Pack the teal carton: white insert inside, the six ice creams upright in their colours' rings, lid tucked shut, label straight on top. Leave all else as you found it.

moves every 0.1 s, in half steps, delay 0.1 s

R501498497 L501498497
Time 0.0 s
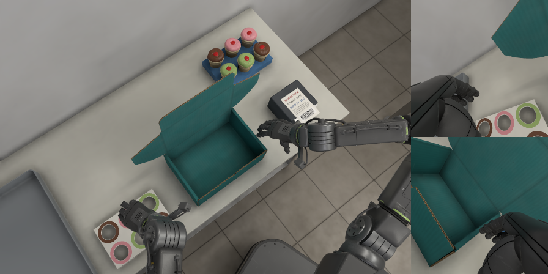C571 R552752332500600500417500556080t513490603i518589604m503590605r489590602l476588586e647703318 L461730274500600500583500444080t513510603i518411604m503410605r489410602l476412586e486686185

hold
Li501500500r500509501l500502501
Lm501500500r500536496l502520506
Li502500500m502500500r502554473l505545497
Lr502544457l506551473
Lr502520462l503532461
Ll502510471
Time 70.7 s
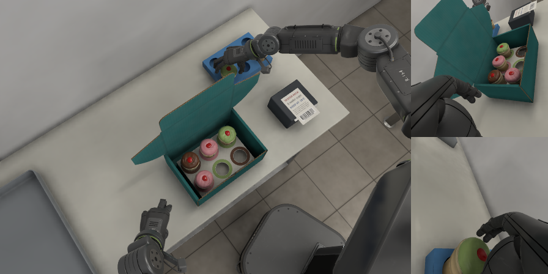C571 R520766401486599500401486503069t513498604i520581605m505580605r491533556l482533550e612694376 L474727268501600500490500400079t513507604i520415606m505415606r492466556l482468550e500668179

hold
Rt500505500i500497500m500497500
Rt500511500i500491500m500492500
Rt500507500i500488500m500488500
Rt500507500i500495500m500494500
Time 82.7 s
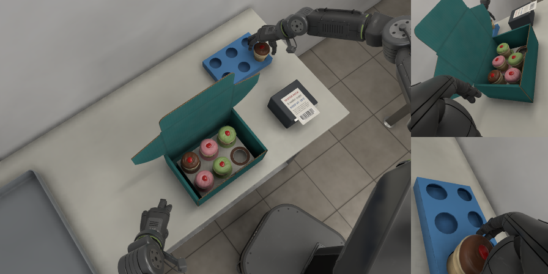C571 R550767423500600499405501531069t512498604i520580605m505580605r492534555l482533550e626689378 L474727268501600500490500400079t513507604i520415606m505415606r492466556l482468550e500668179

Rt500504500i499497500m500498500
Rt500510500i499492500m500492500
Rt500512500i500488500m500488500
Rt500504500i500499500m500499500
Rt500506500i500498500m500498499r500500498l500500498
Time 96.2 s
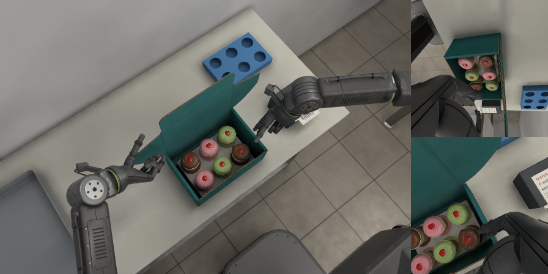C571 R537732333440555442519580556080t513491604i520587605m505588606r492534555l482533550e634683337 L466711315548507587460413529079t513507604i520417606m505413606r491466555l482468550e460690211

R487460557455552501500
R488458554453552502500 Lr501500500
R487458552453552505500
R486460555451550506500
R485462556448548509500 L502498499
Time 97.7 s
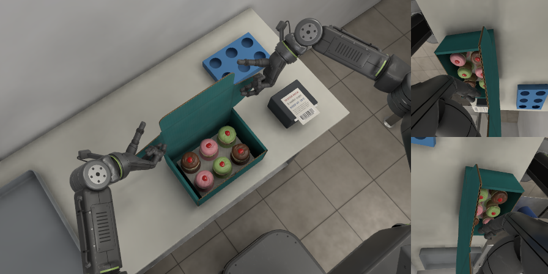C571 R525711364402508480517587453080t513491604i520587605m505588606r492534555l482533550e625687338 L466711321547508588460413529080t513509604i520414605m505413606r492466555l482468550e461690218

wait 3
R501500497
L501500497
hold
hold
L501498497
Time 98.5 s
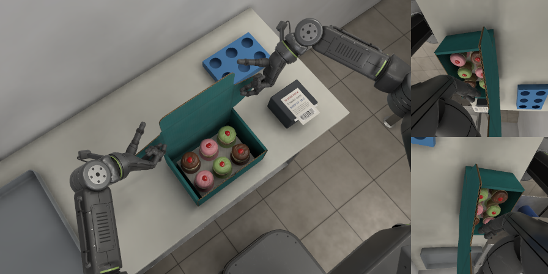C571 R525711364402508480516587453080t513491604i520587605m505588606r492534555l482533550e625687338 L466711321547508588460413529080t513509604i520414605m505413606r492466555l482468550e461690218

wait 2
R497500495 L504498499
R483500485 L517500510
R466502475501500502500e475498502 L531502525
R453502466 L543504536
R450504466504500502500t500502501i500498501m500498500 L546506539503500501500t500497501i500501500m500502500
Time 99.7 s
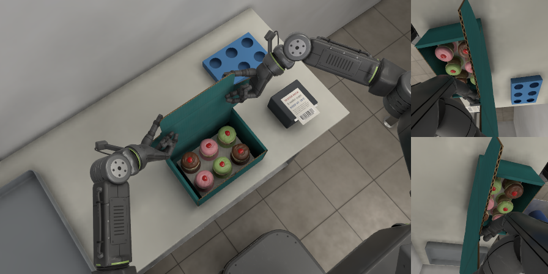C571 R516712358402501480508593464070t513500606i520583606m505584606r492534555l482533549e623688338 L475712328548502588468407519073t513502606i520417606m505415605r492466555l482467550e462692220

R529502464541486525500t499492498 L526504463537514533500
R529504464543486524500t498489498 L525506462537516533500t499506499m500499500
R529504464543486524500t498496499m500499500 L525504462535516534500t499502499m500501500
R526504468544486523500t499505501m500497500 L523504466533514535500t499495501i501498500m500503500
R524506472547486519500t499518502i501497500m500492500r500500498l500500499 L520504469533512538500t499480502i501506501m500510500r500500498l500500498
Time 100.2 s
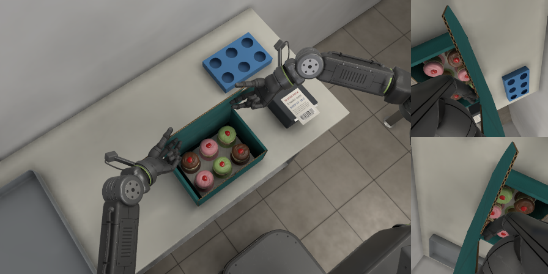C571 R521713351405492470494600493078t514492604i518583606m505584605r492534555l482533550e634691336 L480713321557492582491400497077t514506605i518417606m505416605r492466555l482467550e461695209

R519508478548488518500t499534500i501488502m500485499l500500498 L515506476531512542500t500462500i500516502m500518499
R517508482549490515500t500547492i500479502m500478497r500500497 L512508478529510543500t501451491i500525502m500523497r500500497l501500498
R514508486551492514500t501540489i500480500m500482497l501500498e523498494 L509510482527510544500t501463489i501522500l501500498
R513510487551492514500t500522493i501490499m500491499r500500498e523496494 L510512483527510544500t499481491i501513499m500507498
R511512488551494514500t498501499i502501498m500502501r500500499 L507514486529508543500t497501498i501502498m500497500
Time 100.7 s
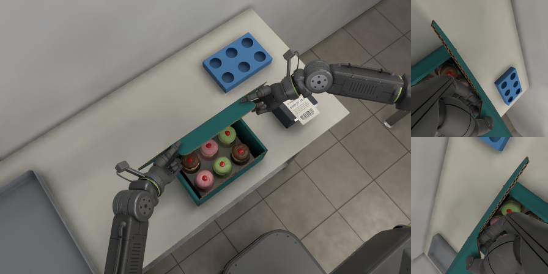C571 R525714346409493460482595524015t517534602i517563608m505560602r492534552l482533548e641692334 L483714316565494575518404477013t518464602i517437608m505441603r492466552l483467547e460696202

R511516491549496515500t496494501i502497498m500499502r500500502l500500501 L505514487528504541500t495507501i502504498m500501502r500500502l500500501
R507518493549498515500t494482502i503502498m500504502r500501503l500500502 L503516491528502541500t494519503i503498499m500496503
R506518494549502515500t493487502i502500499m500499502 L503516491531498542500t493516502i503499499m500500501
R504516495550504517500t492482501i503509499m500505501r500500502 L503516493531496542500t492521501i503490500m500494501r500500502l500500502
R504518495550506517500t492490500i503507500m501500500l500500501 L503518493531494542500t492510500i503495500m500501500
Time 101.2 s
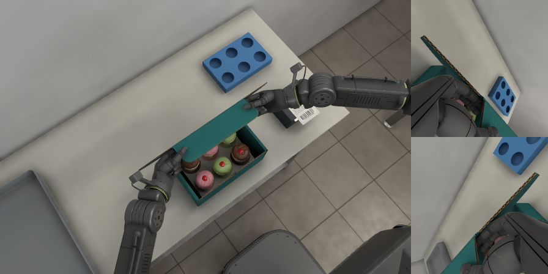C571 R527717345410498457473580554028t518519604i518558605m505562605r492534555l482533549e645692333 L485717314568499573543420459029t517482604i518442605m505438605r492466554l482467548e461698197

R502518496548506518500t491487499i503513500m500505500 L502516496531494542500t493512499i503489500m500495500
R501518497548508518500t492494499i502509500m500501500 L502518499531492542500t494506499m500498500
R499518498547508516500t493492499i502514500m500506500 L501516502532492541500t494508499i501487500m500494500
R496516501548510518500t493498500i501509500m500502500 L499516503531490539500t495502499i501492500m500498500
R494514506547512519500t497501500i500503500m500498500 L497514507531488539500t500493500i499502500m500504499
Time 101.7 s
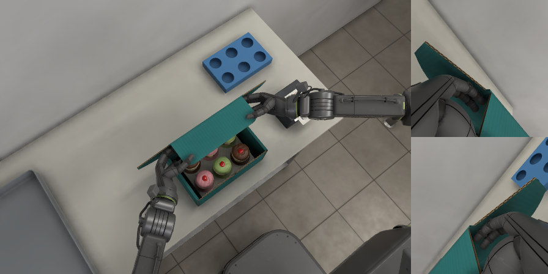C571 R527720344408502460468554578052t512504604i521570605m506568605r492534556l482533550e647699330 L485720314565502576565446447053t511497604i521430605m505432605r492466555l482467550e463703193

R494514509547514519500t501516499i499491499m500491498r500500499l500500499 L494514509531486539500t502477499i498513499m500511498r500500498l500500499
R493514512547516519500t503533494i498482498m499485496r500500497l500500498 L493514512531484539500t504462492i498522496m499517495l500500498
R492514510547518519500t505545485i497476495m499480492 L491514511531484539500t504461488i498520495m499516494r500500497
R492512513545518520500i498482496m499485494l501500498 L491514511533482538500t499506501i501495501m500494502r500500501l500500501
R492512513543520521500t498483504i501507502m501510504r500500502l500500501 L491512511533482535500t496519505m501490505
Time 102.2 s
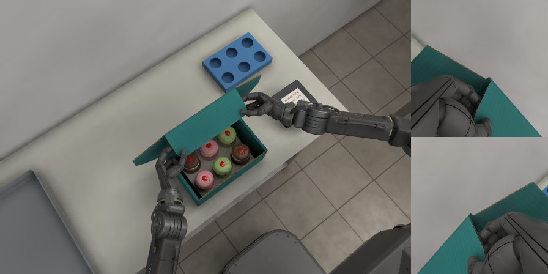C571 R525723346405502469470522593004t516535599i518555603m505549600r492534553l482533548e646718321 L484723316558502582580477444005t516466600i519446603m504450600r492466553l482467548e471720193

R491512516543520524500t494474507i502508503r500500502 L491512511535482534500t495523505i502491502m501490504
R492514513542520523500t492473506i502506502m501511505 L492512510534482533500t498507501i501499501m500499501
R490516514537522519500t494483502i501501501r500500501l500500501 L492514513529478529500t499498500i500503500
R490518514529526514500t497500500i500495499m500498500 L492516513521476524500t499492499i499503500m500503500
R490520514520528508500t500513499 L491518516512472518500t499495499i499501500m500501500
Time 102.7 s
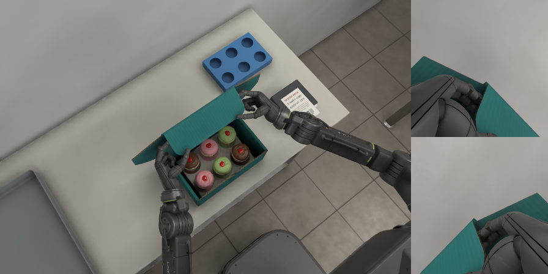C571 R523724349402495480481490598038t512510605i520562606m506560605r492534555l482533549e638737305 L482724319548495588588509453033t514485605i520439605m505440605r492466555l482467550e489738196

R489518512512528504500t502529494i499490497m499493497r500500499l500500499 L493518514506472513500t500485497i499506499m500505498
R493514507506522501500t504540486i498484495m499487495r500500497l500500498 L494514509504478507500t502469489i499514496m500513495r500500498l500500498
R497506502502512499500t504540481i498481494m499485494l501500498 L496506505501488502500t504458479i498521492m499519491l501500498
R502498499494496494500t500522490i499488497m500494498l501501498 L499498498494504494500t502474487i499514495m499511495r500500497
R506492498486482490500t498506497i500492498m500500501r500500499 L501490494485518488500t499490496i499510498m500503500l501500499
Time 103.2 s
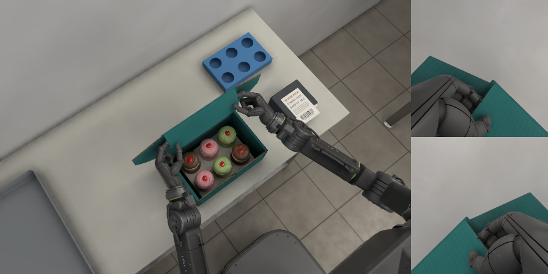C571 R521727351400494494495484598000t518539599i519555604m504547601r492534553l482533548e628747292 L480728321536495593593516466000t517462599i519445604m504454600r492466553l482467548e504747201

R509490496480472485500t498498501i500497500m500502501l499500500 L501488490478528486500t498501501i500503500m501498501r500500501l499500500
R511490495478468481500t499497502i500499500m500501500r500500501l499499501 L501490487474532483500t498505502i500501500l499500501
R511490495477468480500t498496502i500499500m500501500 L501490487474532483500t498505502i501500500m500496501
R512492497476468478500t498498501i500498499m500499500 L501492487473532482500t498502501i501502499m500500501
R512494497474466479500t498498500i500499499m500501500 L499492488473534482500t498501500m500500501
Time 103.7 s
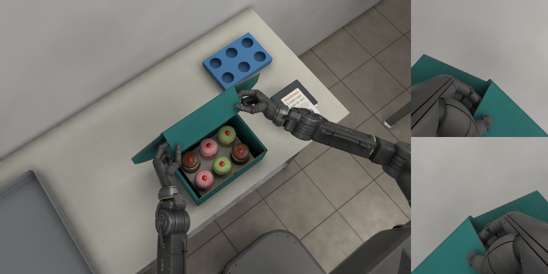C571 R522726350403502475475499597003t518536601i519556605m505548601r492534553l481533548e639733310 L481726320552503585585501448005t517465601i519445604m505451601r492466554l482467548e484734196

R514494500475468481500t498498501i500501500 L496494486473532482500t498502500i500499500m500499500
R521496505479474483500t498490502i500508501m500508501 L489494481478526486500t498510501i500492500m500492500
R531494513486480486500t496490502i500504501m500505502r500500501l501500501 L479494473483520490500t497509502i500496501m500495501
R544492519492488491500t496484502i500507501m500509502 L471492464488512493500t497513502i500493501m500491502r500500501
R552490523t495489501i501501500m500503501 L462490458t497510502i500499501m500496502l501500501
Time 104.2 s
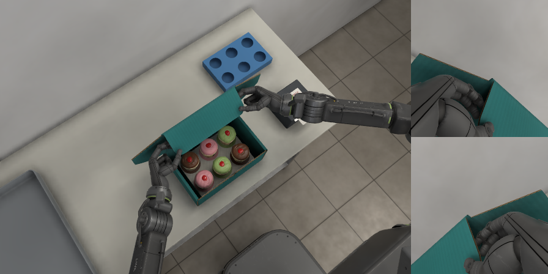C571 R525725350410508457458516589018t516526603i519560605m505554603r492534554l482533548e645709327 L480725316568508573573483434018t515474602i519440605m505446602r492466554l482467549e466710195

R556492525t496484500i501507500m500508501r500500501l500500501 L460490455t497516501i500493500m500491501
R553492525t497482500i501511500m501513502 L461492456t498516501i500489500m500487501
R537494516t500484500i500516500m501518501l500500501 L473494467t500516501i500484500m500483501
R522496507t501491501i500511500 Lt501509501i500490500m500487501
Ri500505500m500508500
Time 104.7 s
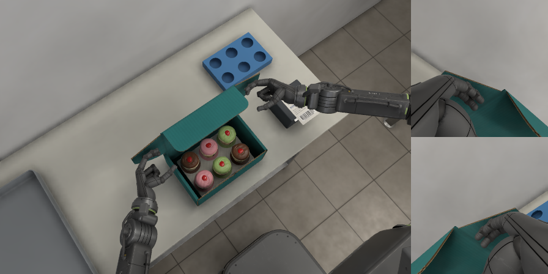C571 R535723355411508455457518589058t512503604i520575605m505572605r492534555l482533550e651699328 L472723309569509572572481433057t512496604i519425605m505428605r492466555l482467549e462699190

Lt500501500m500497500r500500501
Ll500500501
hold
R511492502508502497500t500494500i500506500m500506500 L495492489501498509500t500506500i500494500m500494500
R532484512522508493500t500490499i500507500m500510500 L480482475501494523500t500510499i500490500m500490500
R549476523540512488500t500492499i500506500m500509500 L463476462502488542500t500509499
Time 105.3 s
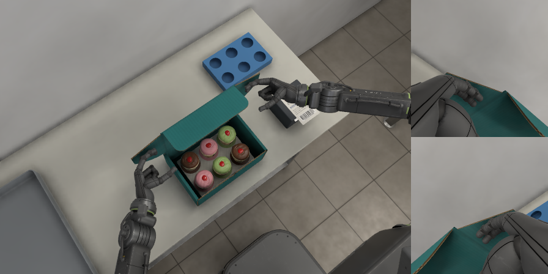C571 R535723355411509455457517589067t513500605i520579606m505579605r492534555l482533550e652699328 L472723308569509572572482433065t513500605i519422605m505422605r492466556l482467550e462698189

R556476532554516483500i500504499 L452472457500484558500
R551478540564518481500 L445476465500482568500i500499500
R542482551568520479500i500502500 L438484476500480572500
R530490559569522480500 L433492490500480572500e509522489
R520496566569522480500e496532491 L432502502500480572500
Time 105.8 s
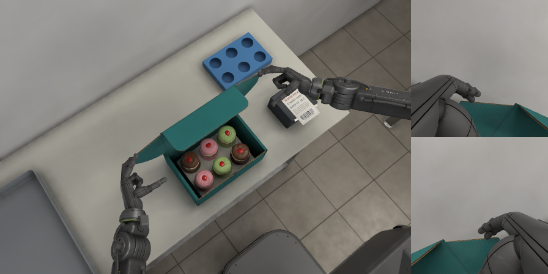C571 R545720362409532472467489594080t513492604i520587605m505587605r492534555l482533550e660698324 L462720302554532578580510441080t513509604i520413605m505413605r492466556l482467550e463698181

R511502567569522480500 L434506513500480572500
R503504565569522480500 L439512520500480572500
R496508563569522478500 L443514526502478571500
R489514563570522479500 L446518531503478573500
R482518560570522479500 L450520536501478574500
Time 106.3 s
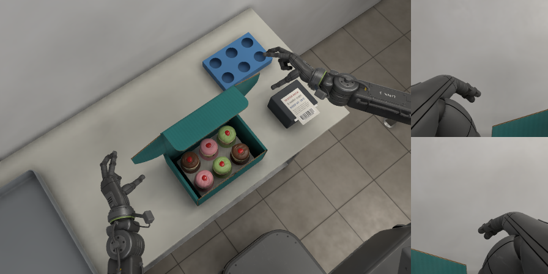C571 R547721377414550505476450583080t513492604i520587605m505587605r492534555l482533550e657705323 L448722305522551583572549451080t513509604i520413605m505413605r492466556l482467550e466706183

R476522557569522480500 L453522541501478574500
R470526552560520481500 L459524542501482562500
R465528541544516487500 L467524544500486546500
R460528522528510491500e427558484 L486522543499492527500
R453522498e441536491 L512516543
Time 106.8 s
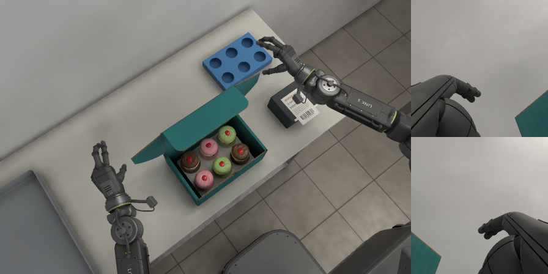C571 R542725389424552539476422558080t513492604i520587605m505587605r492534555l482533550e644722319 L437726313487552584548578459080t513509604i520413605m505413605r492466556l482467550e474723194

R459514475506504498500e463520496 L533510531502498506500
R475506456e491512494 L548506511e510512508
R496502445503502501500e515506490 L554502488501498502500e508508483
R514500438503502501500 L554498469501496502500e504504463
R521500435502502499500 L554498459498496501500
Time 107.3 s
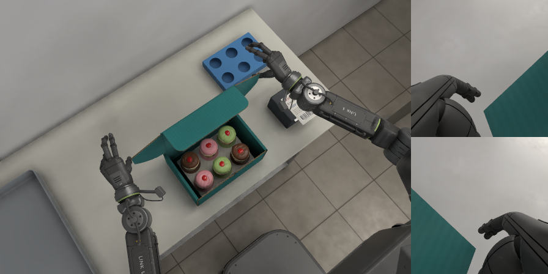C571 R536729386426551544477419554080t513492604i520587605m505587605r492534555l482533550e639727317 L442729318481551584544581460080t513509604i520413605m505413605r492466556l482467550e477727199

R520500433496502498500 L557502459497496499500
R512502432493500497500 L561502466494500494500t504500500
R504502430488498496500t506499500 L565502475493504490500t506500501
R495502431483492497500t508499500 L566500484493508486500t508500501
R487502434479486497500t508499500 L566502494491514480500t508500501
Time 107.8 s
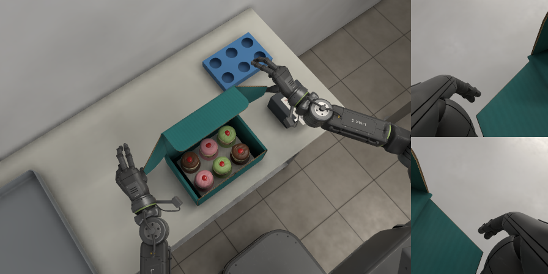C571 R539729373427553544475420555080t508492603i520587605m505587605r492534555l482533550e647725315 L453729311481554582545579459080t508508603i520413605m505413605r492466556l482467550e477726190

R478500442473478499500t507499500 L562500502490522475500t507500500
R474498450467472498500 L554498509489528469500t505500500
R470494460463468498500 L549492515488532465500
R466488467458468499500t503500500 L542488523486532461500
R462484475457470497500t503500500 L536484529483530461500
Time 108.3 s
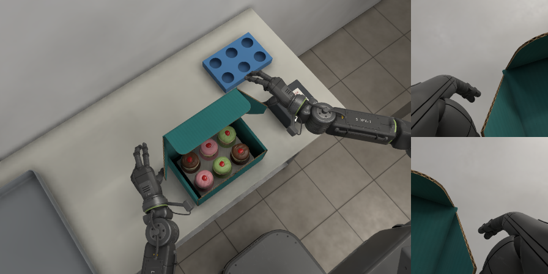C571 R534729362423560523465432564080t514491603i520587605m505587605r492534555l482533550e649718319 L465729312502560580551568447080t514508604i520413605m505413605r492466556l482467550e472719189

R458482477456470496500 L532484534482530459500t503501500
R458486477462468494500t502501499 L532486534481532465500
R462490475471464493500 L535488530485536474500
R472492476487460495500t503502500 L532490519492538488500t503499499
R482494476504458499500t502504501 L529494507499540503500
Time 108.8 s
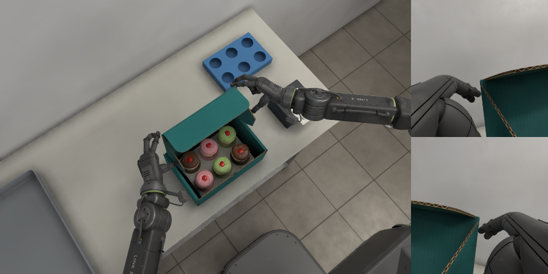C571 R526728356424564489448451571080t513492603i520587605m505587605r492534555l482533550e644704330 L473727319535565568551548428080t513509604i520413605m505413605r492466556l482467550e463703198

R495496475517464508500t501504501 L527498497512536514500
R506502469528474520500t502504501 L526504485526528521500t504498500i501500500
R515510466532484529500t504502500 L527510475539518522500t502497501m500499500
R521516464536490536500i502499500 L526514468544510523500t501496501i502500500
R526522463537496538500m500501500 L526520463547504524500i502499500m500499500
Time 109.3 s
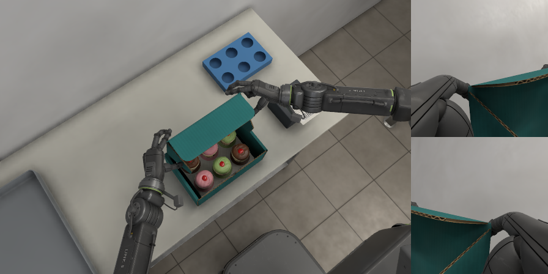C571 R524727351424561478438442552080t514493603i519588605m505587605r492534555l482533550e643702331 L479727318545562565530557424080t516510602i519413605m505413605r492466556l482467550e461700199

R529528461539498536500 L526528461547502526500
R532536462542500534500t500502500m500501500 L527538458546500529500i502498499m500499500
R532544462544502533500t499501500 L527544458545498530500t501497501
R532548462543504531500t498501500i501500500 L527548458545496530500t498497501i501499500
R529548464540504531500 L526548461543498529500t500498500
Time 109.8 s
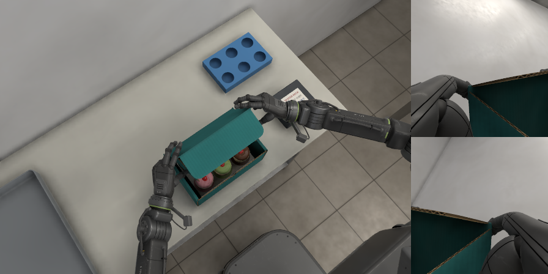C571 R529732344412546489453417531080t517493603i520588604m505588605r492534555l482533550e647723317 L484732312538547580516582445080t516508603i521411604m505411605r492466556l482467550e472721191

R523542470534502525500t498501500i501500500 L521542467536498524500t498498500i499500500
R515530483521502517500t498501500 L513530479t501498500i499501500
Lt498498501i499502501
Ri500498500 Lt502498501
Rt499501500i500496501 Lt497498500
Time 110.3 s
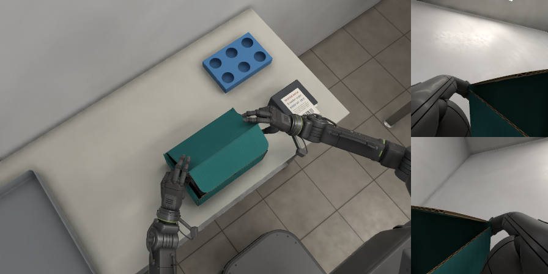C571 R533738340406533498467407514080t514494603i521588604m505588605r492534555l482533550e646733307 L487738306532534589503593464080t515507603i520411604m505411605r492466556l482467550e481731188

Ri499496501 Lt501499500
Ri499495502
Ri499495502 Lt499498500
Ri499495501 Lt502498500
hold
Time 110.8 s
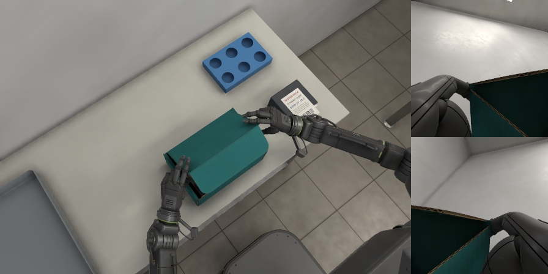C571 R533739340405533498468406514079t514494603i520583606m505588605r492534555l482533550e646733306 L487739306531534589503593464080t514508602i520411605m505411605r492466556l482467550e482731188

Lt502499501i500501500
Lt501499501
Ri500498501 Lt500498501
Ri500497501 Lt498498500i500499500
Ri501498501 Lt501499500
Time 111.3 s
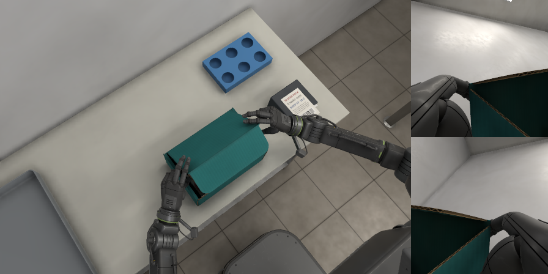C571 R533739340405533498467406514078t514494603i519580606m505588605r492534555l482533550e646733306 L487739306531534589503593464080t515507603i520413605m505411605r492466556l482467550e482731188

Ri501498500 Lt501499500
Lt500498501
Ri500499500 Lt498498501
Lt502498501
hold
Lt500498500
Lt502499500
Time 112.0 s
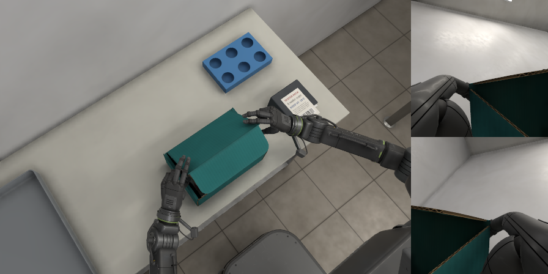C571 R533739340405533498467407514077t513494603i519580606m505588605r492534555l482533550e646733306 L487739306531534589503593464080t515507603i520411605m505411605r492466556l482467550e482731188

hold
Lt500499500
Ri501500500 Lt498498500
Lt502499500
hold
Rt501501501i500499500 Lt502498501
Lt500498501
Lt498498501
Lt502498500
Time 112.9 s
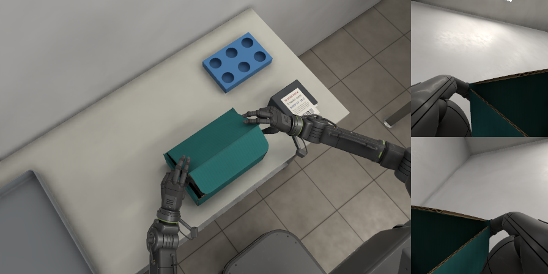C571 R533739340405533498467407514077t514494603i520580606m505588605r492534555l482533550e646733306 L487739306531533589503593464080t514508603i520412605m505411605r492466556l482467550e482731188

Rt501500500
Ri499499501 Lt501498500i501500500
Lt498498500
Ri500499500 Lt502499501
hold
